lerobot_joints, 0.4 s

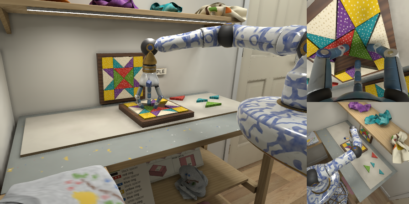R joints 7 83 77 75 -80 79 34, 557 275 55, 0 0 -100, 85 53 0, 50, tips 0 -33 147, 29 17 146, -29 17 147. Torso joints 545. Base. Camera -238 679 339, 84 -45 -29, -47 -88 2
{"j1.pos": 6.8, "j2.pos": 82.8, "j3.pos": 77.0, "j4.pos": 75.3, "j5.pos": -79.6, "j6.pos": 79.3, "j7.pos": 34.4, "grip.pos": 36, "thumb_x.pos": 0.0, "thumb_y.pos": -32.7, "thumb_z.pos": 146.8, "index_x.pos": 29.1, "index_y.pos": 17.0, "index_z.pos": 146.5, "middle_x.pos": -28.8, "middle_y.pos": 16.6, "middle_z.pos": 146.9, "t1.pos": 544.9, "forward.pos": 0.0, "left.pos": 0.0, "turn_left.pos": 0.0}

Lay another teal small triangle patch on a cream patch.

{"j1.pos": 10.3, "j2.pos": 81.4, "j3.pos": 77.2, "j4.pos": 77.9, "j5.pos": -78.7, "j6.pos": 79.4, "j7.pos": 32.2, "grip.pos": 37, "thumb_x.pos": 0.0, "thumb_y.pos": -33.4, "thumb_z.pos": 146.8, "index_x.pos": 30.5, "index_y.pos": 18.0, "index_z.pos": 146.5, "middle_x.pos": -29.6, "middle_y.pos": 16.6, "middle_z.pos": 146.9, "t1.pos": 544.9, "forward.pos": 0.0, "left.pos": 0.1, "turn_left.pos": 0.0}
